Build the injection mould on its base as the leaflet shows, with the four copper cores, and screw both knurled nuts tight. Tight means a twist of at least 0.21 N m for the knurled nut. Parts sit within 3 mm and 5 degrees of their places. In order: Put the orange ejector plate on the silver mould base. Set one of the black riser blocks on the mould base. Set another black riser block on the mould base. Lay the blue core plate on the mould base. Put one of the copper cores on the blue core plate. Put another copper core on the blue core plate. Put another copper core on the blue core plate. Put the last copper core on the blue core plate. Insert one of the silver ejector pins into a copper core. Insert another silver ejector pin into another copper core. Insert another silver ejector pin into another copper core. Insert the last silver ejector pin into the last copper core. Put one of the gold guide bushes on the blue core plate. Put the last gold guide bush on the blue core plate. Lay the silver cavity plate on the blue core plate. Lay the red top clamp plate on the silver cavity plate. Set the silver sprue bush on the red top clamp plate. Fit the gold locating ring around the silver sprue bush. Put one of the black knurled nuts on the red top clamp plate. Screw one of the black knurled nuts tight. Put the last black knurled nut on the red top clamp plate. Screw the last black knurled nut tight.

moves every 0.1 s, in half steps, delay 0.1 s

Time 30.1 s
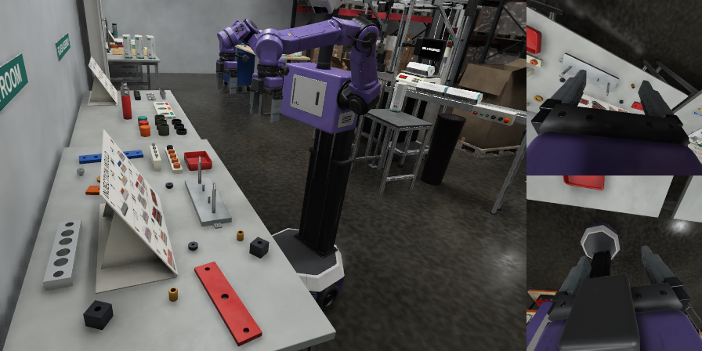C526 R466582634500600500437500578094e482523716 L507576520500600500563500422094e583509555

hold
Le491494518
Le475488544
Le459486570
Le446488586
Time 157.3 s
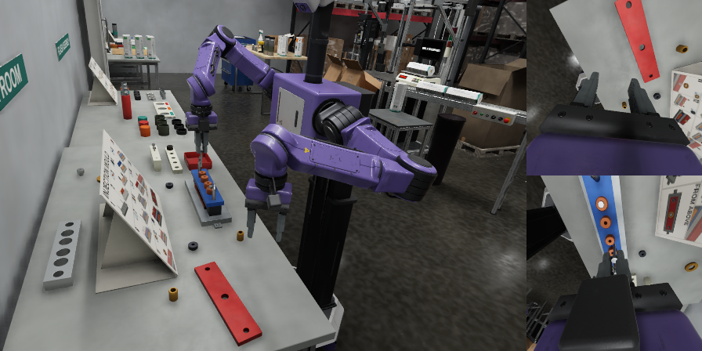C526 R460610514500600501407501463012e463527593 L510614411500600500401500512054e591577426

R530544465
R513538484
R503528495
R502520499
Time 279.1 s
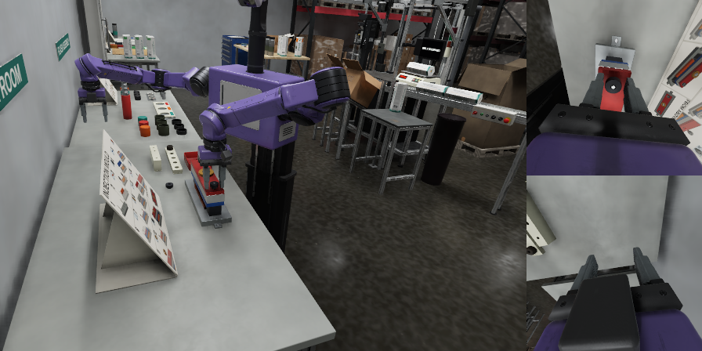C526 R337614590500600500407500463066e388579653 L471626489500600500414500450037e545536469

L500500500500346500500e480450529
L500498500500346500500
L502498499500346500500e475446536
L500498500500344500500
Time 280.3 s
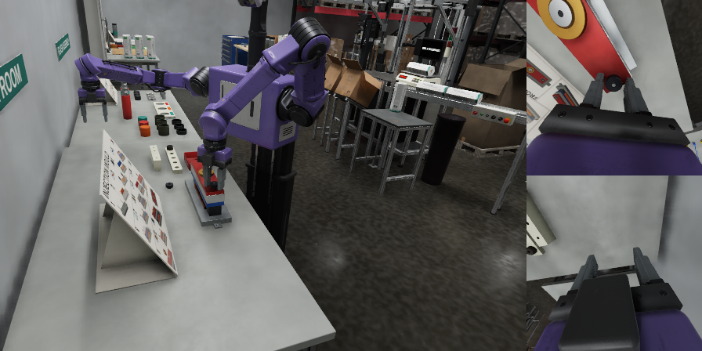C526 R337614590500600500407500463066e388579653 L471626490500600500596500473037e532513489

L499498498500346500500e455466574
L499498498500348500500
L500500500498366501500
L502500499498390501500e470486551
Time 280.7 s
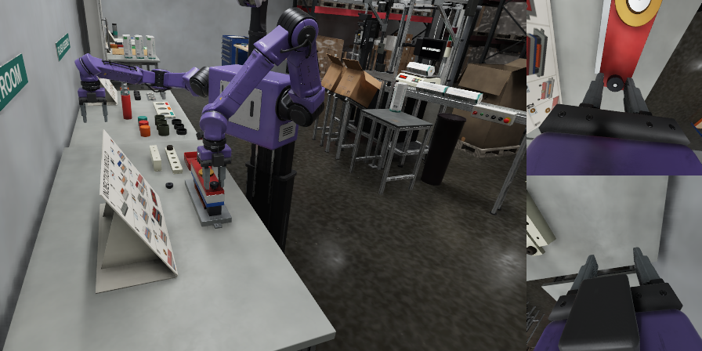C526 R337614590500600500407500463066e388579653 L471626490500600500581499558037e523506503

L502500499498428501500
L502500499500460500500
hold
hold
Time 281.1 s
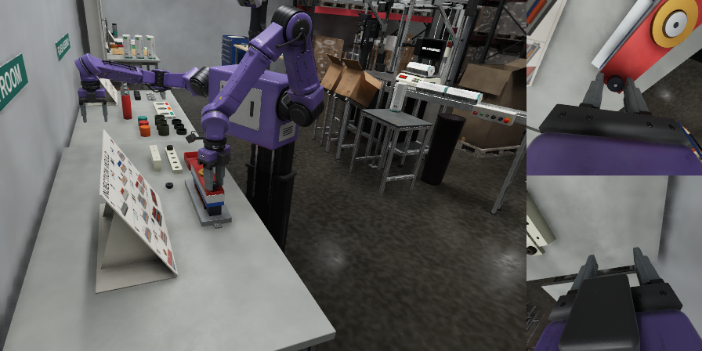C526 R337614590500600500407500463066e388579653 L471626490500600500560500580037e521505507

hold
L500500500
L500500500500504500463
L500500500500524500500
L499500498500550500500
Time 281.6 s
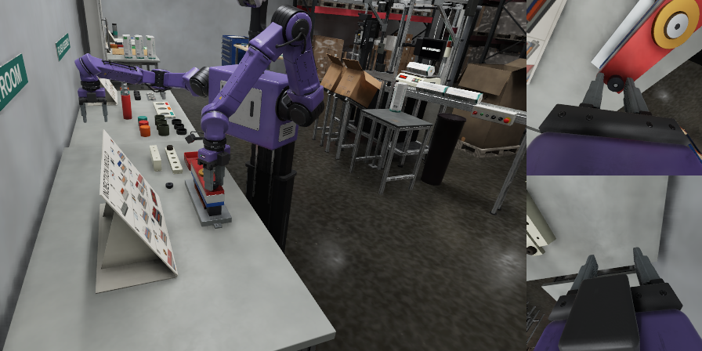C526 R337614590500600500407500463066e388579653 L472626490501600500560499580025e521505507

L497500497500586500500
L497500497500616500500e537516444
L497500497500636500500
L497500497501646502500
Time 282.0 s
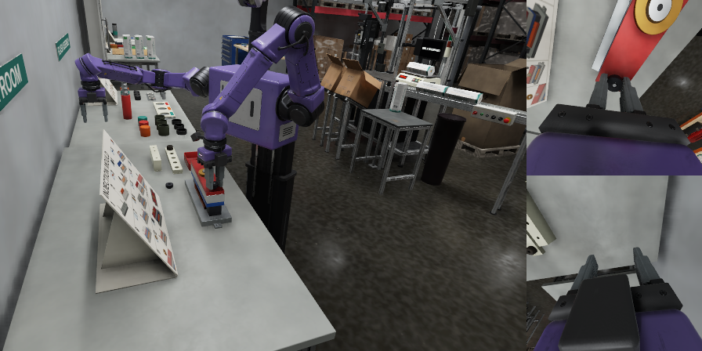C526 R337614590500600500407500463066e388579653 L472626490501600500588499548025e525507500

L499500498501648502500e548536424
L500500497501648502500
L500500497501648502500e550548425
L500500497500648500500
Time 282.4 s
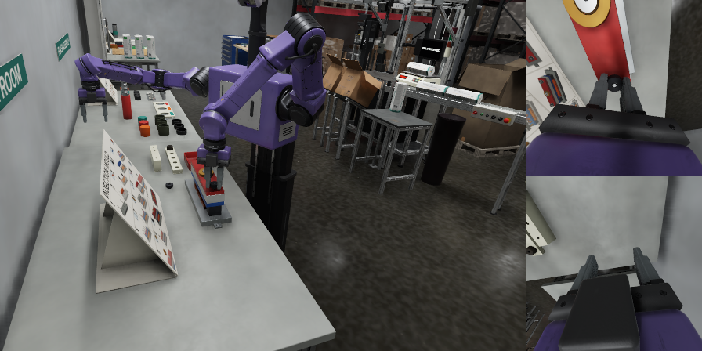C526 R337614590500600500407500463066e388579653 L471626490500600500596500473025e531513489

L500500497500648500500e546558433
L500500497500648500500
L502500496500648500500
L502500496500648500500e536560447
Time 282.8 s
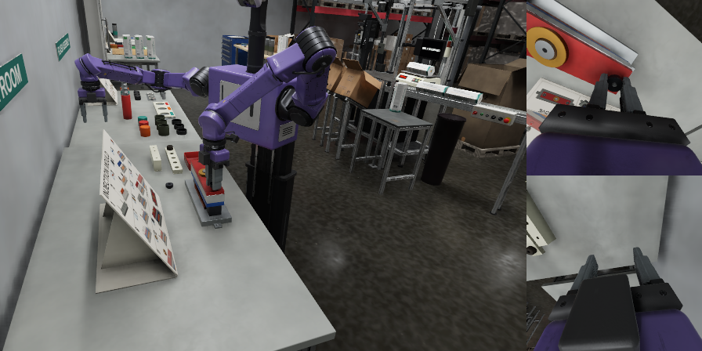C526 R337614590500600500407500463066e388579653 L471626490500600500557500418025e536519482

L502500496500650500500
L503500495500650500500
L503500495500648500500e528558461
L503500495500648500500
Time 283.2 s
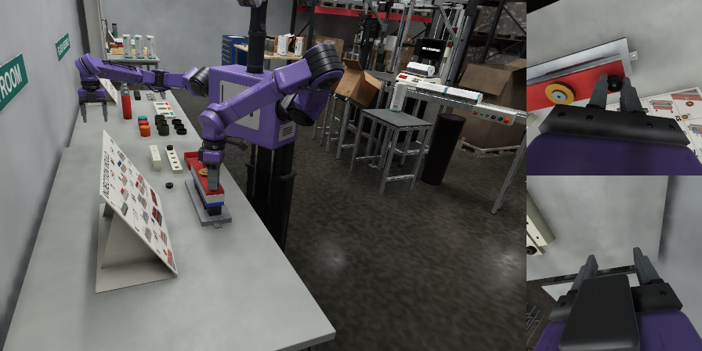C526 R337614590500600500407500463066e388579653 L471626490500600500483500402025e541528474

L502500493500648500500
L502500493500650500500e521552472
L502500493500650500500
L501500492498648501500
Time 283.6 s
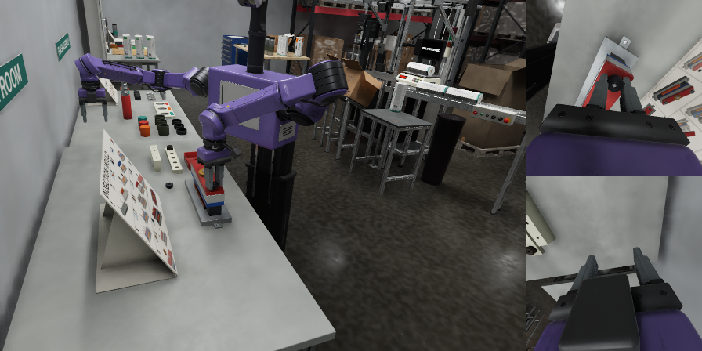C526 R337614590500600500407500463066e388579653 L471626490500600500418500442025e545536470

L501500492498648501500e517548480
L501500492498648501500
L501500492498650501500
L500500490498650501500e510544487
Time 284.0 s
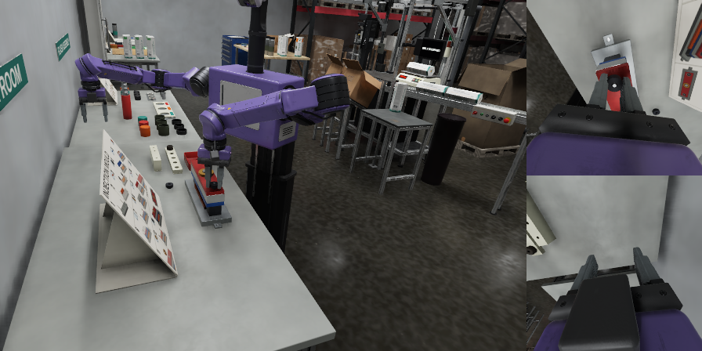C526 R337614590500600500407500463066e388579653 L471626491500600501401500516025e547543466

L498500491498648501500e510544487
L498500491498648501500e513544487
L498500491500648503500e508542491
L498500491501650502500e506538492
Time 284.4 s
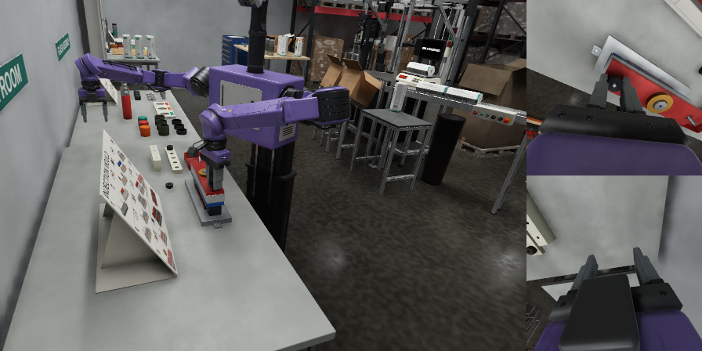C526 R337614590500600500407500463066e388579653 L472626490501600500450500587025e549551464

L496500493501650502500e505534493
L498500494501646502500e503534495
L498500494501628502500
L498500494501606502500
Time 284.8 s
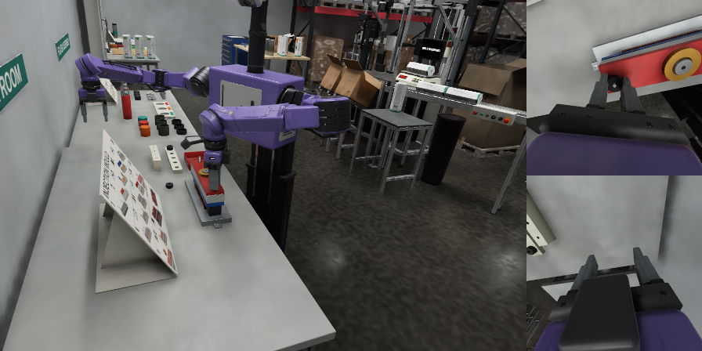C526 R337614590500600500407500463066e388579653 L472626490501600500525500597025e549556463

L496500495500570500500
hold
hold
hold
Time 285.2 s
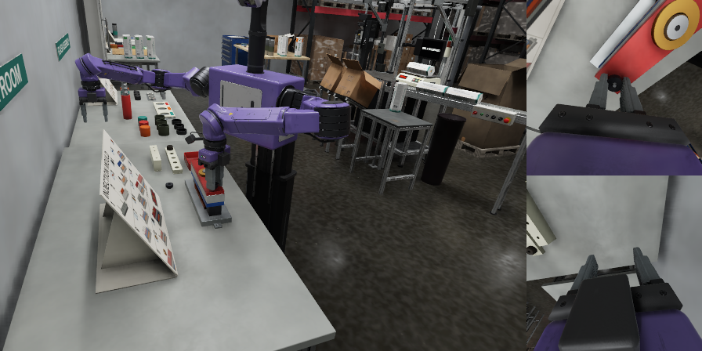C526 R337614590500600500407500463066e388579653 L472626490501600500558499581025e550557463

L497500497500502500500
hold
hold
L499500498
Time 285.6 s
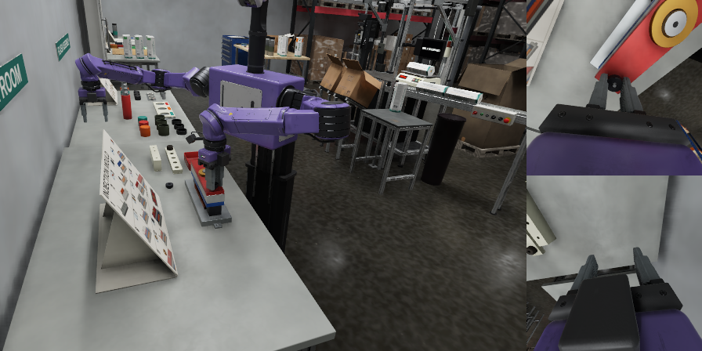C526 R337614590500600500407500463066e388579653 L472626490501600500561499579025e550558463

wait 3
L497500497500474500515
L497500497500448500512
L499500498500412500500
L498500501500384500500e498474504
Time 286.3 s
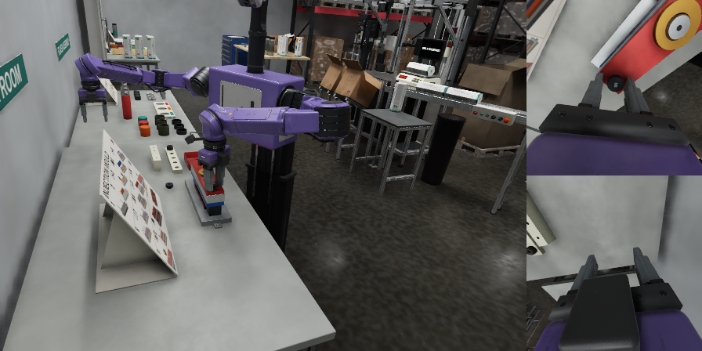C526 R337614590500600500407500463066e388579653 L471627489501600500549499587037e549556463

L501498502500366500500
L500498503500356500500
L500500500500352500500e496466508
L500500500500352500500
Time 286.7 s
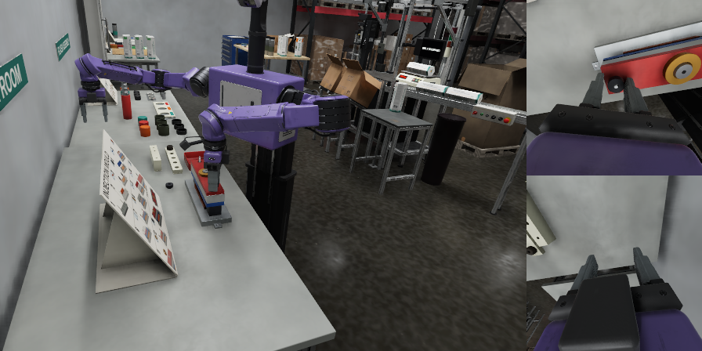C526 R337614590500600500407500463066e388579653 L471626490500600501483499599037e549551464

L500500500500352500500
L500500500500352500500e493462511
L500500500500352500500
L500500500499352498500e489462512
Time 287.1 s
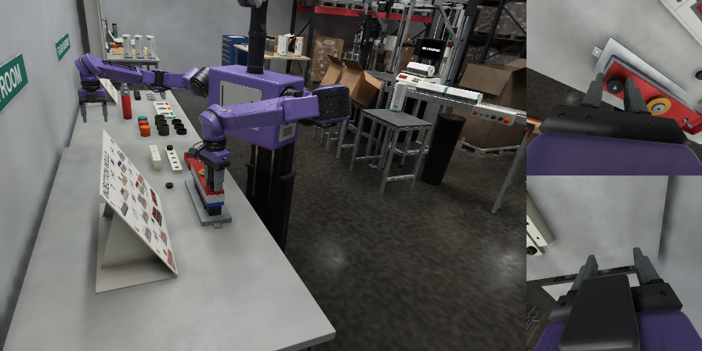C526 R337614590500600500407500463066e388579653 L471626489500600501425499566037e548546465

L500500500499352498500
L500498500499352498500
L500498500500350500500e485456520
L500498500500350500500
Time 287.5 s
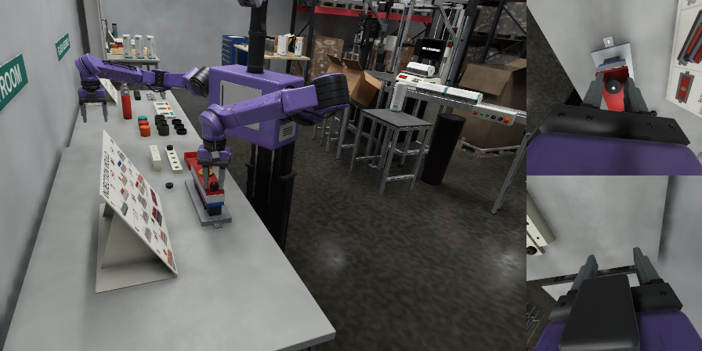C526 R337614590500600500407500463066e388579653 L471627489500600500400500494037e546540467

L502500499500352500500
L502500499500352500500e482450528
L502500499500352500500
L500498500500352500500e477448535
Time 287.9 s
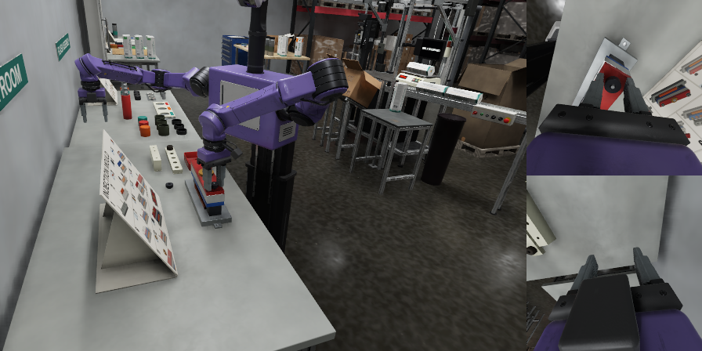C526 R337614590500600500407500463066e388579653 L471627489500600500441500419037e543531472

L500498500500352500500
L500498500500352500500e472446541
L500500500500352500500
L500500500500352500500e466446549
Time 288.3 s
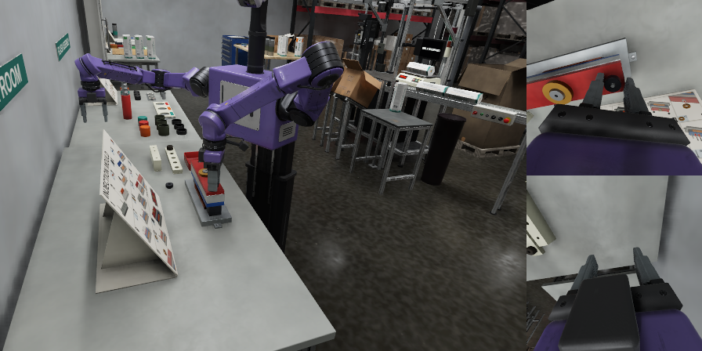C526 R337614590500600500407500463066e388579653 L471626489500600500505500400037e540524477

L500500500500352500500
L500498500500352500500e462448560
L500498500500350500500
L502498499500352500500e458456566
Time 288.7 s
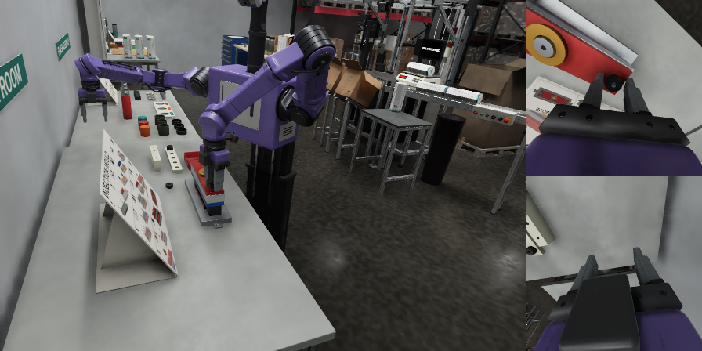C526 R337614590500600500407500463066e388579653 L471627490500600500574500433037e534516485

L502500499500352500500
L500500497500352500500e457466567
L499500498500352500500
L499500498500354500500
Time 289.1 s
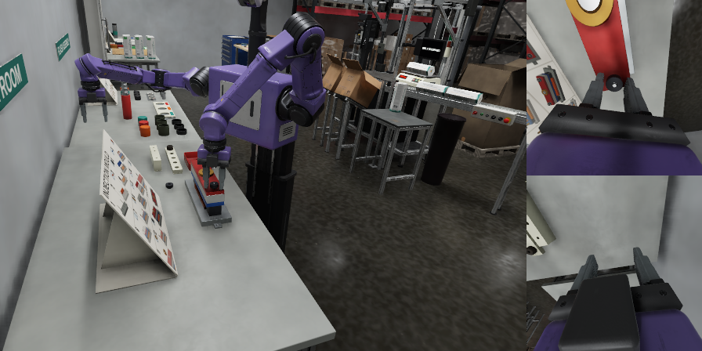C526 R337614590500600500407500463066e388579653 L471627490500600500599500515037e526508498

L500500500498372501500e463480562
L500500500498394501500
L502498499500430500500
L502500499500462500500
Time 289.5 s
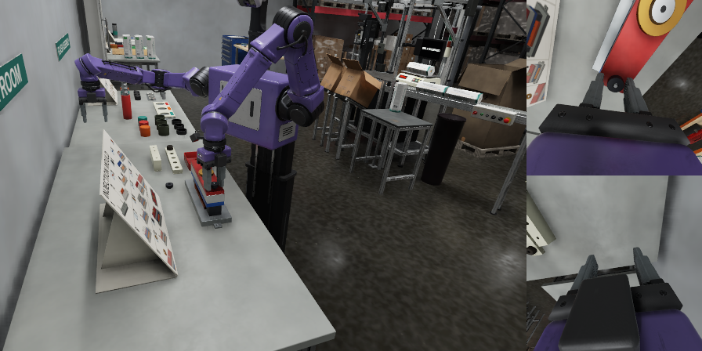C526 R337614590500600500407500463066e388579653 L471627490500600500573500569037e521506505

hold
hold
L500500500
hold
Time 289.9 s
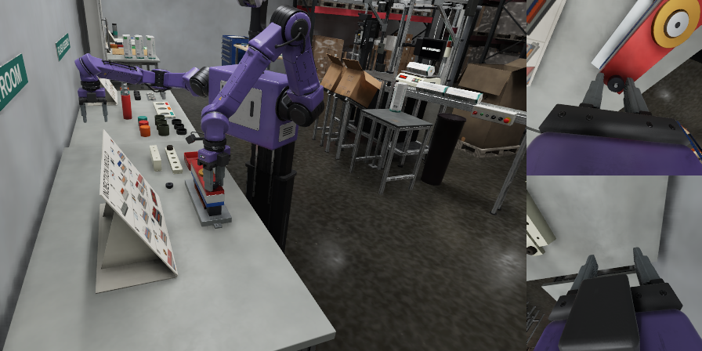C526 R337614590500600500407500463066e388579653 L471627489500600500560500580037e520505507

L500500500500504500463
L500500500500524500500
L500500500500550500500
L497500497500586500500e527512457
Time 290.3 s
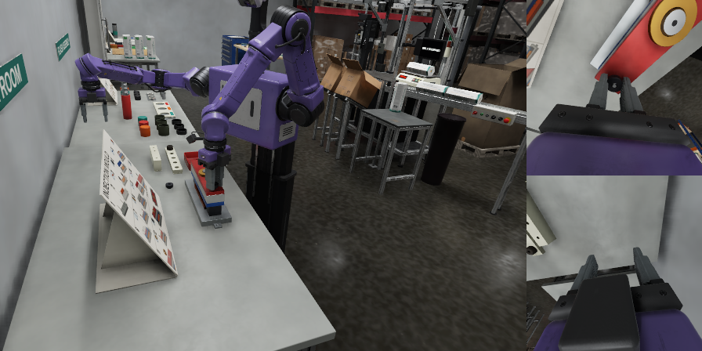C526 R337614590500600500407500463066e388579653 L472627490501600500567499574025e520506506

L497500497500616500500
L497500497501636502500
L497500497501646502500e547530428
L499500498501648502500
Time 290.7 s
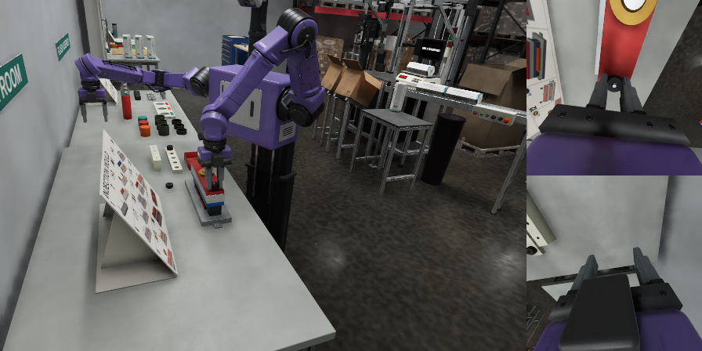C526 R337614590500600500407500463066e388579653 L471627490501600500596499529025e524507500

L499500498501648502500e550542425
L500500497501648502500
L500500497500648500500e548552426
L500500497500648500500
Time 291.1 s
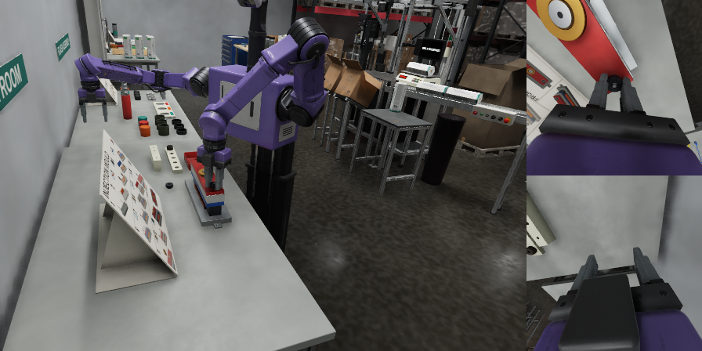C526 R337614590500600500407500463066e388579653 L471627490501600500583499445025e533515487

L500500497500648500500
L502500496501648502500e541558443
L502500496501648502500
L502500496500650500500e536562449
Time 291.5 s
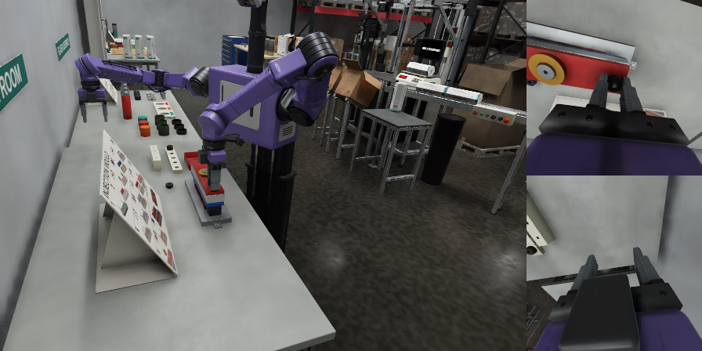C526 R337614590500600500407500463066e388579653 L471627490500600500520500402025e539523478

L502500496500650500500
L502500496500650500500
L502500493500648500500e526556466
L502500493500648500500
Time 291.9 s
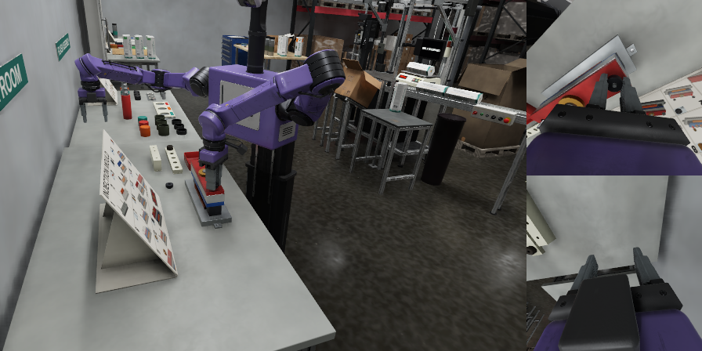C526 R337614590500600500407500463066e388579653 L471627490500600500445500417025e543532472

L502500493500648500500
L502500493500648500500e521552475
L501500492500650500500
L501500492498650501500
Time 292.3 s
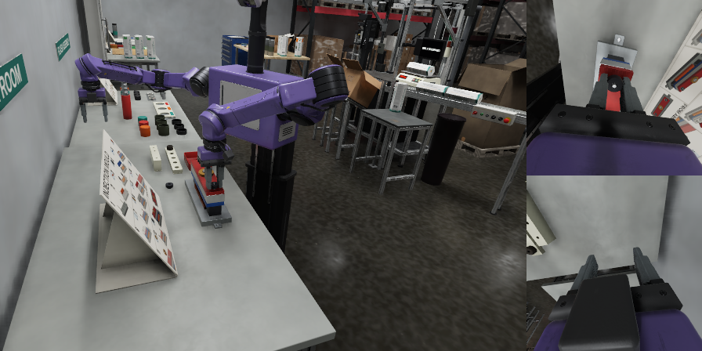C526 R337614590500600500407500463066e388579653 L471627491500600500402500479025e546539468

L501500492498650501500e514546483
L499500493498648501500
L498500491500648503500
L498500491500648503500e513542487
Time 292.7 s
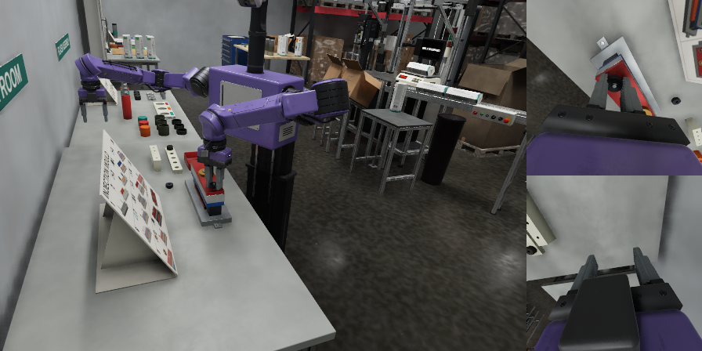C526 R337614590500600500407500463066e388579653 L472627490501600500411500546025e547545466

L498500491500648503500e511544488
L498500491498650501500e510542490
L496500493500650500500e510538490
L498500494500650500500e508540491
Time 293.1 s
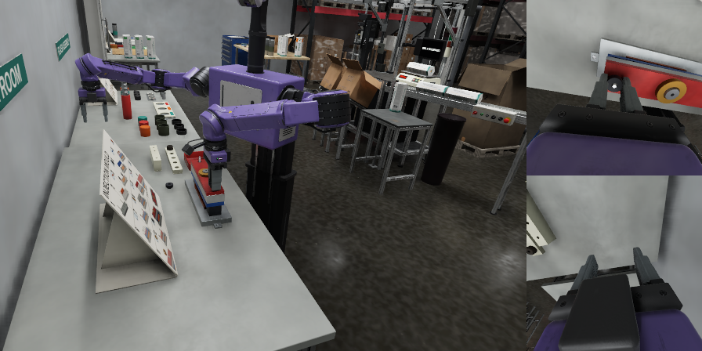C526 R337614590500600500407500463066e388579653 L472627490501600500479500598025e549552464

L498500494501646502500
L498500494501628502500
L498500494501606502500
L496500495500570500500
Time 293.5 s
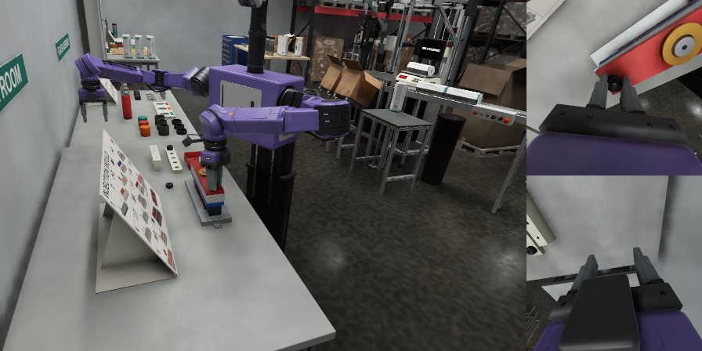C526 R337614590500600500407500463066e388579653 L472627490501600500542500591025e549556463

hold
L497500497500516500500
hold
hold
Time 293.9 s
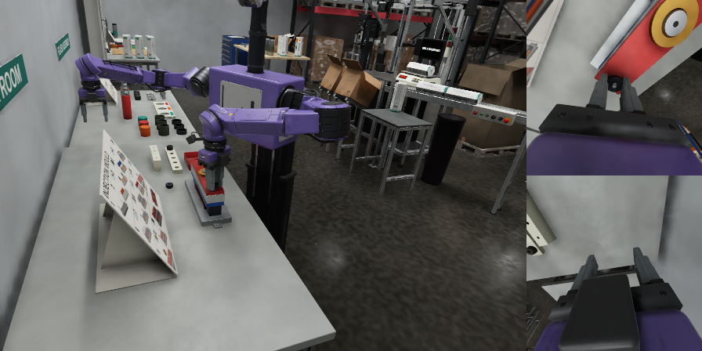C526 R337614590500600500407500463066e388579653 L472627490501600500562499579025e549558463

hold
L499500498
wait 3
L497500497500476500515
L497500497500448500512
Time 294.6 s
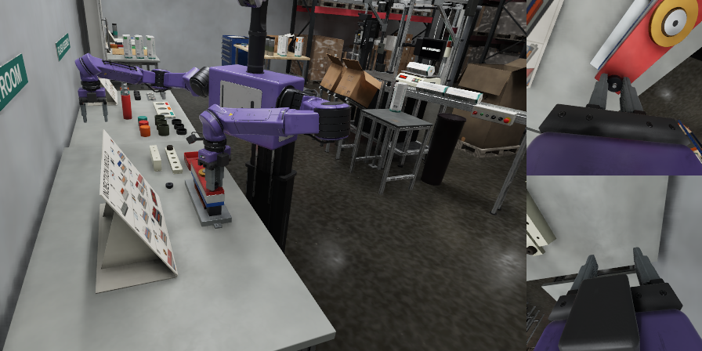C526 R337614590500600500407500463066e388579653 L472627490501600500562500579025e550558463

L499500498500412500500
L500500500500384500500e498474504
L501498502500366500500
L501498502500356500500
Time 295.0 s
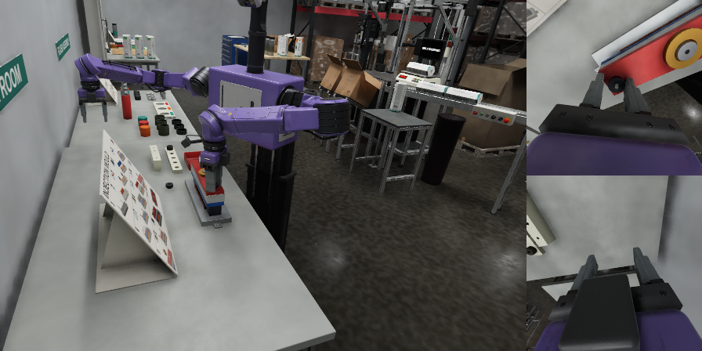C526 R337614590500600500407500463066e388579653 L471627489500600500513500599037e549554463

L500500500500352500500e494466508
L500500500500352500500
L500500500500352500500
L500500500500352500500e493464511
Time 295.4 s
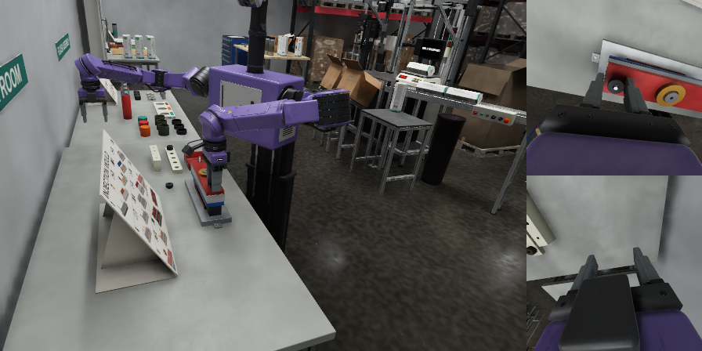C526 R337614590500600500407500463066e388579653 L471627489500600501440500580037e548548465

L500500500500352500500
L500500500500352500500
L500498500500352500500e487458516
L500498500500352500500
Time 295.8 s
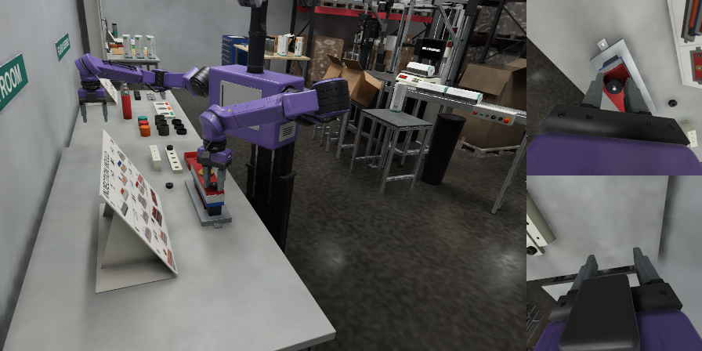C526 R337614590500600500407500463066e388579653 L471627489499600500401499515037e547542467

L500498500500350500500e485456520
L500500500500350500500
L500500500500352500500e481454524
L500500500500352500500
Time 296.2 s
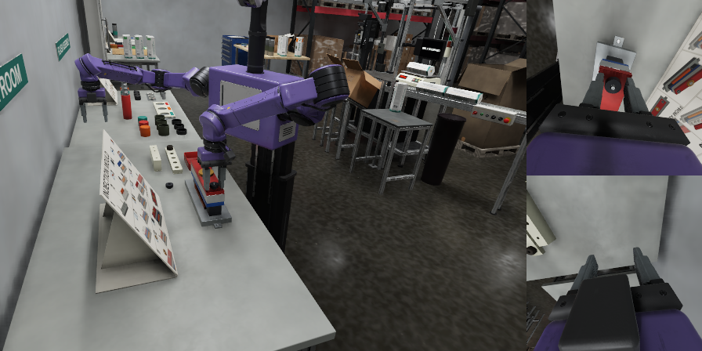C526 R337614590500600500407500463066e388579653 L471627489499600500414499449037e545537469

L500500500502352499500e477450529
L502500499502352499500
L502498499500352500500e474448537
L502498499500352500500
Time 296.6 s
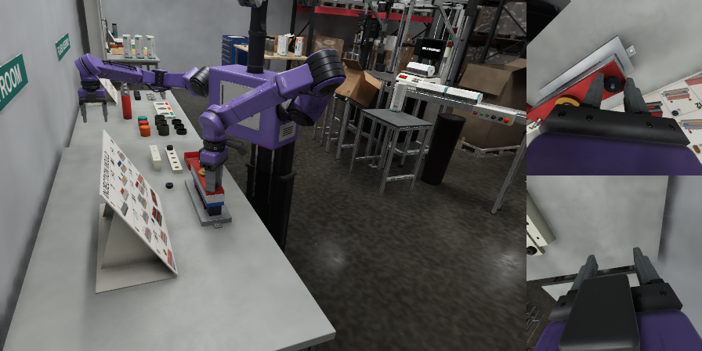C526 R337614590500600500407500463066e388579653 L471627489500600500475500403037e542529473

L500498500500352500500
L500500500500352500500e464446551
L500500500500352500500
L500500500500352500500e462450557
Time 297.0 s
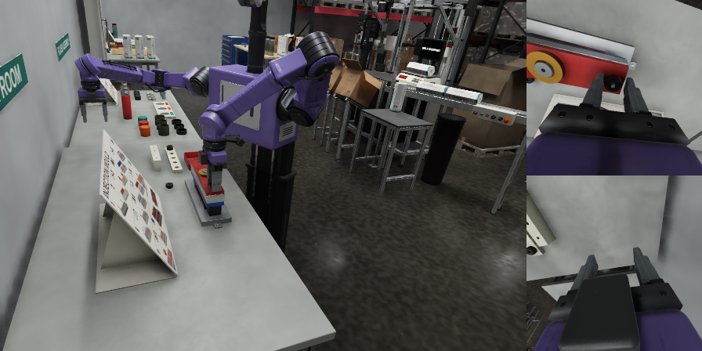C526 R337614590500600500407500463066e388579653 L471627490500600500558500419037e536518482

L500500500500352500500
L500498500500352500500e458456566
L502498499500352500500
L502498499500352500500
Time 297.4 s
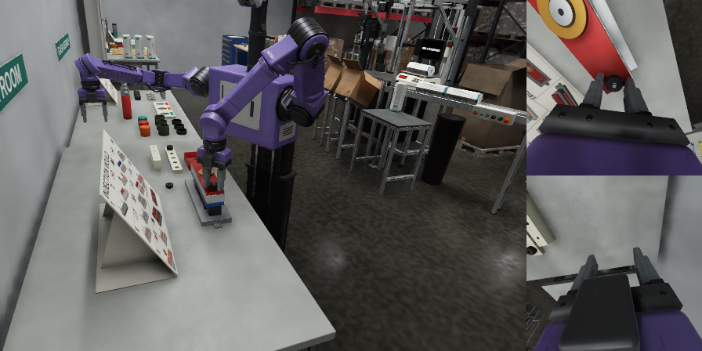C526 R337614590500600500407500463066e388579653 L471627490500600500597500474037e531513490

L502500499500352500500e456468570
L499500498500354500500
L499500498500370500500
L499500498500394500500e471486547
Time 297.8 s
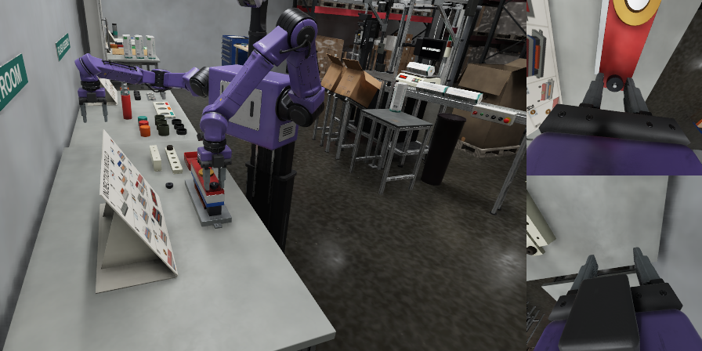C526 R337614590500600500407500463066e388579653 L471627490501600500583499556037e522507503

L500498500498430501500
L500500500
hold
L502500499500496500500
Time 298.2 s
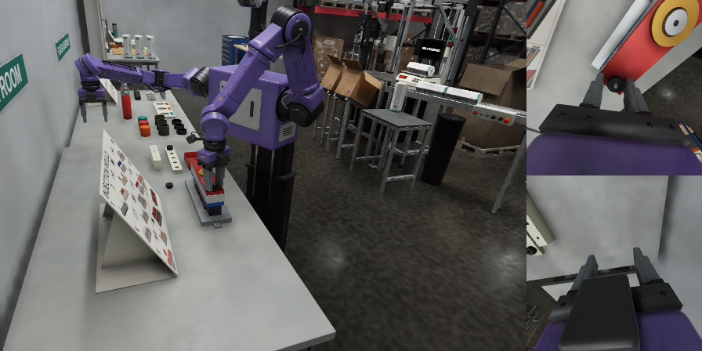C526 R337614590500600500407500463066e388579653 L471627490500600500562500578037e520506507

hold
hold
L500500500500524500463
L500500500500552500500
L500500500500588500500e525512456
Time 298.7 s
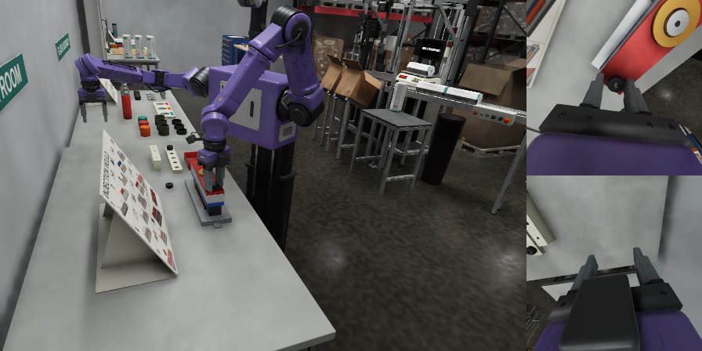C526 R337614590500600500407500463066e388579653 L472627490500600500565500576027e521506506

L497500497500616500500
L497500497500636500500
L499500498500644500500e547530428
L499500498500648500500
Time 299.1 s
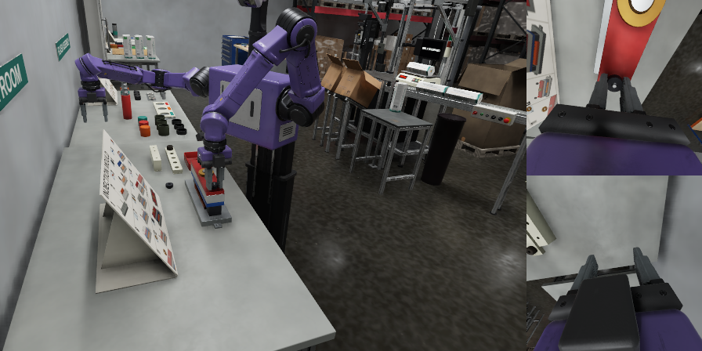C526 R337614590500600500407500463066e388579653 L472627490501600500593500536025e524508500

L499500498500648500500
L499500498503648500500e548548426
L500500497502648499500
L500500497502648499500e546558430
